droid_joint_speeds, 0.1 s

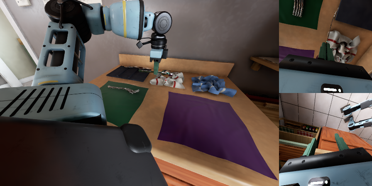R joints 139 41 -65 114 -65 116 -172, 418 -184 1005, 0 -1 -100, -96 29 0, 60. L joints 27 127 14 99 120 -84 -27, 467 477 993, 8 9 -99, 68 72 12, 2. Torso joints 262. Base. Head 66 35. Camera 193 81 1180, 34 75 -57, 91 -41 0

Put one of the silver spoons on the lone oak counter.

[0.00, 0.00, 0.00, 0.00, 0.00, 0.00, 0.00, 0.45, -0.43, 0.37, 0.37, 0.01, 0.22, 0.20, 0.29, 0.97, 0.000, 0.000, 0.000, 0.00, 0.00, 0.00]
